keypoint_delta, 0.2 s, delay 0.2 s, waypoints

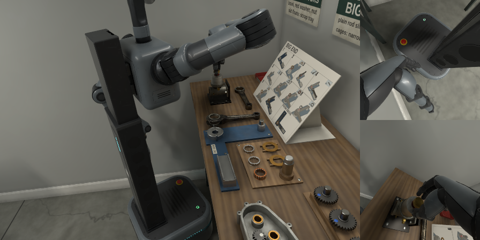R 126 476 1161, -1 100 0, 16 0 99, 37, tips 16 20 124, 26 73 125, 6 74 125, -13 40 67. L -389 1032 1172, -64 66 -40, -74 -67 8, 96, tips 17 13 122, 29 -106 123, 6 -107 125, -18 -107 121. Base. Camera 1501, -6 54 84, 99 12 0

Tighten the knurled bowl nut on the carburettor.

R500500500503500526495500473t500508500i499490500m500490500r500500499 L500501501501498498500499499 B500500500
